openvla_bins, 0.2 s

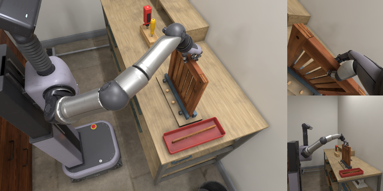R 196 -152 793, 0 52 85, 95 -26 15, 17, tips 13 24 104, 20 53 106, 6 54 106, -8 36 47. Base. Camera 877, 1 -55 -84

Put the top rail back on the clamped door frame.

128 128 128 128 128 128 7 127 122 130 128 132 129 127 130 129 128 128 128 128 128 128
